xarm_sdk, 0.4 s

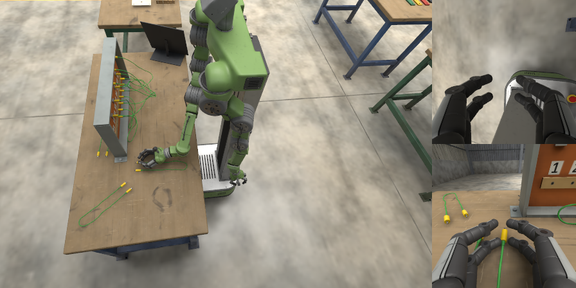R 465 195 871, 95 5 -31, 5 -100 0, 13, tips 18 -17 145, 18 12 144, -18 14 145, -18 -13 144. L -147 275 571, -27 11 -96, 96 1 -27, 40, tips 18 28 147, 18 -28 147, -18 -28 147, -18 28 147. Base. Camera 218 810 2112, -14 -48 -87, -99 14 8
right.set_servo_cartesian([465.0, 194.6, 871.0, 179.3, -72.2, 3.7])
right.set_gripper_position(84)
right.move_thumb(18.5, -16.7, 145.2)
right.move_index(18.4, 11.8, 144.2)
right.move_middle(-18.4, 14.4, 144.7)
right.move_ring(-18.4, -12.5, 144.0)
left.set_servo_cartesian([-146.7, 274.8, 570.7, -164.1, -6.3, 88.5])
left.set_gripper_position(269)
left.move_thumb(18.4, 27.8, 146.6)
left.move_index(18.4, -28.0, 146.6)
left.move_middle(-18.4, -28.0, 146.6)
left.move_ring(-18.4, 27.9, 146.6)
base.move(0.0, 0.0, 0.0)

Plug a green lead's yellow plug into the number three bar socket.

right.set_servo_cartesian([464.7, 194.3, 865.7, 179.5, -72.0, 3.5])
right.set_gripper_position(151)
right.move_thumb(18.5, -19.3, 146.3)
right.move_index(18.4, 19.1, 146.3)
right.move_middle(-18.4, 18.7, 146.6)
right.move_ring(-18.4, -19.0, 146.1)
left.set_servo_cartesian([-146.8, 274.7, 570.7, -164.0, -6.3, 88.5])
left.set_gripper_position(272)
left.move_thumb(18.4, 28.0, 146.6)
left.move_index(18.4, -28.4, 146.2)
left.move_middle(-18.4, -28.4, 146.2)
left.move_ring(-18.4, 28.3, 146.2)
